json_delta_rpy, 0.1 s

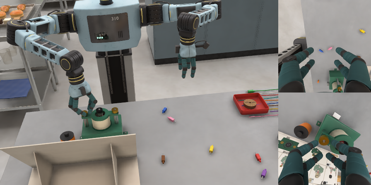R 534 -114 162, 15 8 -99, -48 88 0, 30, tips 18 -23 131, 19 24 131, -19 11 127, -19 -12 128. L 413 326 236, 0 0 -100, 100 0 0, 54, tips 19 35 131, 19 -35 131, -19 -35 131, -19 34 131. Base. Camera 1477 75 885, -82 3 -57, 8 99 -6

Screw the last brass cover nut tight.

{"right": {"position": {"x": -3.4, "y": 2.1, "z": -0.1}, "rotation": {"roll": -0.1, "pitch": 0.1, "yaw": 12.5}, "grip": 0.29, "middle": {"middle_x": 0.0, "middle_y": 1.1, "middle_z": 0.6}, "ring": {"ring_x": 0.0, "ring_y": -1.8, "ring_z": 0.5}}, "left": {"grip": 0.49}}
